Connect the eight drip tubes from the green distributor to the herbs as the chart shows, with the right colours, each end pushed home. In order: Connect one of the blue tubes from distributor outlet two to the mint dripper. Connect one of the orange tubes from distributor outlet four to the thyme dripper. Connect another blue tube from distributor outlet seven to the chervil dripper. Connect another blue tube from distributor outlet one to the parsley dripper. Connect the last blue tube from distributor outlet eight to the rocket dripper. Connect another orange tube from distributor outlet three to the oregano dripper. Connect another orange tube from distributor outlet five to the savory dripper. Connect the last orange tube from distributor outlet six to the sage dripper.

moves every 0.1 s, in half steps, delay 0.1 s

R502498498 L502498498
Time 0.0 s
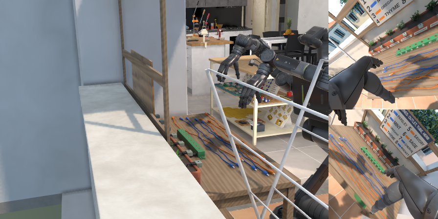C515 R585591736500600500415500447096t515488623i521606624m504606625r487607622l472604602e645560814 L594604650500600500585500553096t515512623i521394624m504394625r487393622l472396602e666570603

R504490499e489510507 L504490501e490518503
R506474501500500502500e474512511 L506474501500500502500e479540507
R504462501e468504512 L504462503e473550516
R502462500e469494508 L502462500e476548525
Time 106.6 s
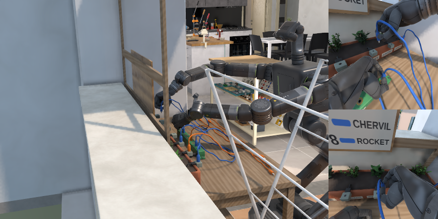C515 R488629715489583446401495513002t517534607i518558609m506545563r490543555l477542551e576586793 L515649713511573568599501483003t519466607i518442608m506455562r490457555l478458550e607614648

R505526489477506500500t502512494i503487492 Lt502477485i505521485
R506518493485504500500t501511495i502488493
R504506495492500500500
Rt501511494
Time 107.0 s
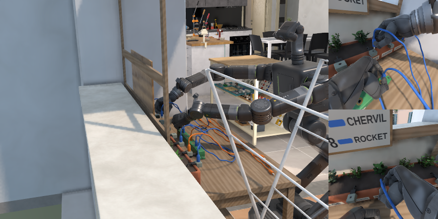C515 R489634713487575435401498517002t517534607i518558609m506545563r490543556l478542551e576592795 L515649713511573568599501483002t518466607i518442608m506455562r490457556l478458551e607614648

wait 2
Lt502478486i505520486
Lt502477485i505521485
R503496497 Lt502479487i504519487
Lt502480488i504519488
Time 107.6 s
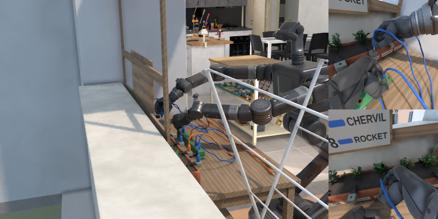C515 R489634712488574434401498516002t517534606i518558609m506545563r490543556l478542551e576593795 L515649713511573568599501483002t518466607i518442608m506455562r490457556l478458551e607614648

Lt501484491i503515491m500500499r500499499l500499499
Lt500488494i502511494
hold
Ll500500501
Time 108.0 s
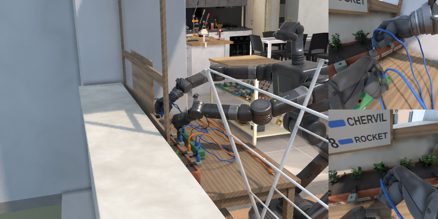C515 R489634712488574434401498516002t517534606i518558609m506545563r490543556l478542551e576593795 L515649713511573568599501483002t518466607i519442609m506455562r490456555l478457550e607614648

hold
R505498497
hold
hold
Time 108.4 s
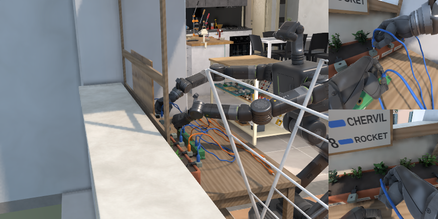C515 R489634712488574434401498516002t517534606i518558609m506545563r490543556l478542551e576593795 L515649713511573568599501483002t517465607i519442609m506455562r490456555l478457551e607614648

hold
hold
hold
hold
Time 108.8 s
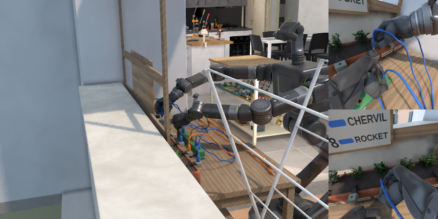C515 R489634712488574434401498516002t517534606i518558609m506545563r490543556l478542551e576593795 L515649713511573568599501483002t517465607i519442609m506455562r490456555l478457551e607614648

hold
hold
hold
hold
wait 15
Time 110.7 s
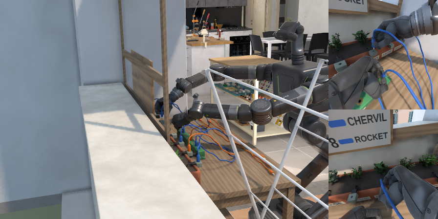C515 R489634712488574434401498516002t517534606i518558609m506545563r490543556l478542551e576593795 L515649713511573568599501483002t517465607i520442609m506455562r490456555l478457551e607614648

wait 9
R502500499498502501500 L503500497502500499500
R502504499 L504502495503500497500
R502508499498500501500 L504506495
R502508499e499500496 L503506497
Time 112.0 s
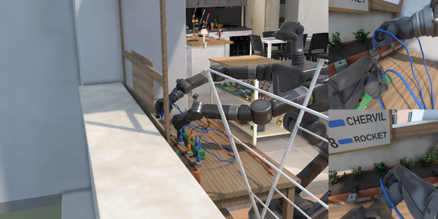C515 R489635712487573433402498517002t517534606i518558609m506545563r490543556l478542551e576593795 L515650712512572568599500483002t517465607i520442609m506455562r490456555l478457551e607614648

R502508499 L504510499t502487493i501513492m500500501r500501501l501501500
R503508497500500500500 L504510499t502485492i502515491
R502516499 L502516499t502483490i501517489
R502518499 L502518499t503481488i502518487
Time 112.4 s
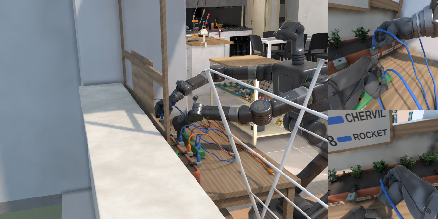C515 R489637712487573433401498517002t517534606i518558609m506545563r490543556l478542551e576593795 L515652712512572569599500483002t517465607i519442609m506455562r490457556l478458551e608615649

Rt502514493i503486491 L502518499t503478486i504520485
Rt501516492i503484490 Lt503476484i504522484
Rt502518490i504482488 Li505522484
R502508499t502520488i504480486
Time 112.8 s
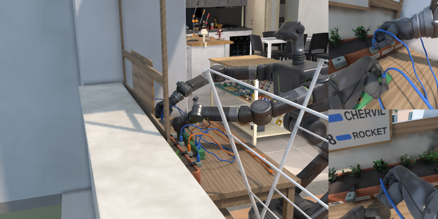C515 R489638712487573432401497517002t518534606i519558609m506545563r490543556l478542551e576595795 L515653712512572569599500483002t518466607i519442609m506455562r490457556l478458551e607616650

Rt502522486i504479484
Rt503523486i505478484
hold
R501510498 L505512497
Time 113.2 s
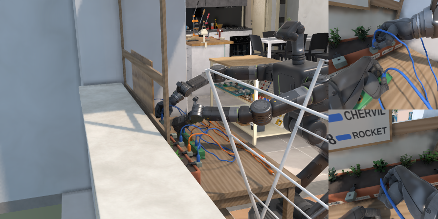C515 R489638712486573432401497517002t518534606i518558609m506545563r490543556l478542551e576595795 L515653712512572569599500483002t518466607i519442609m506455562r490457556l478458551e607616650

R502514499 L505516497
R502520499 L503522497
R502524499 L503526497
R502528499 L503530497
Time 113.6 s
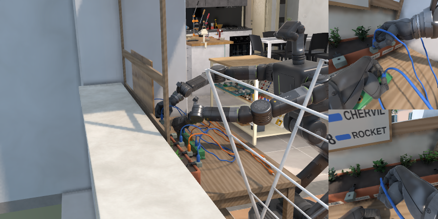C515 R489638712486572432401497517002t520534606i518558608m506545563r490543556l478542551e576595794 L515654712511572569599501483002t519466607i519442608m506455562r490457556l478458551e607616651

R502530499 L503532497
R502532499 L503530497
hold
L504524499
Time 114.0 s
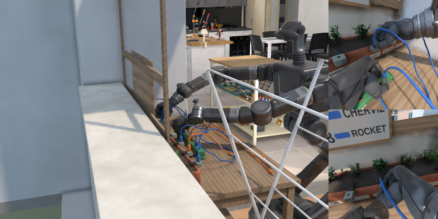C515 R489640712486572432401497517002t521534606i518558608m506545563r490543556l478542551e576596794 L515655712511572569599501483002t520466607i519442608m506455562r490457556l478458551e608617651

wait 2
R502514499t500521487i505480487m500500501l500500501 L504514499499502498500t501479486i504519486m500500501l500500501
R503506497t498511493i502490493m500499505r500500503l501499503 L502506499t499489494i502509493m500501505r500501502l501501503
R503502497t497499499i500503499m500498510r500496506l501498507 L502502499t498501499i499497498m500502510r500502507l501502507
R504496499t497494501i499508500m500500508r500496506l500498504 L502496499t498506500i499492500m500500508r500502505l500501505
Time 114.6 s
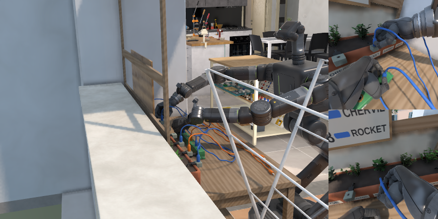C515 R489640712487573433401497517002t520534606i518558608m506544566r490543558l478541553e576596794 L515655712512572568599500483002t520466606i519442608m506456566r490458558l479459553e607617651

R503488503t497493502i499508501m500500506r500499506 L502488494t497507501i498491501m500500503l500501502
R505478505t498494501m500500502l500500502 L502480492500500500500t498506501i499495501m500500502r500500502l500500502
R507476506506498502500t500498499i500501500m500500502r500500502 L505472491496498501500t498504500m500500502
R506476508512496501500t500500499m500500501r500500501 L505464491488498499500r500500502
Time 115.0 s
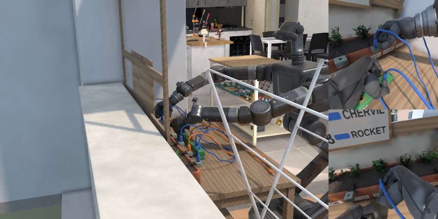C515 R489638713487573433401498517012t517527607i517566608m506544573r490541565l478539557e576595795 L515654711512573568599499483013t517473607i517434608m506456572r490459563l478460558e607616650

R507468512520494503500r500500501l501500501 L501446488480496499500t499500500m500500501r500500502l500500501e490448485
R510462517526492505500l501500501e501460502 L502430484475496499500t500499500r500500502e488430484
R522458527529490506500 L507414473473494499500t501498500
R534456534530490504500 L517404459471494498500t501498500
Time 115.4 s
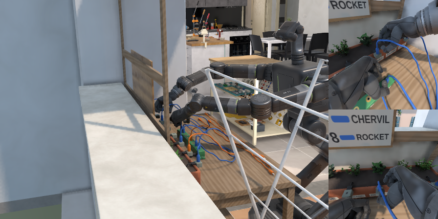C515 R490632716488582444401493512012t517528606i518566608m506544574r490540566l479539559e576590796 L514643708511581557599497486014t516474607i517434608m506456574r490459565l478460559e606607645

R545470539530490504500 L535418439469494498500
R552480539529490506500 L552440425469496498500
R556494538529490506500 L565474414471496498500
R558502537528490503500e519478536 L570494411471494498500e542468416
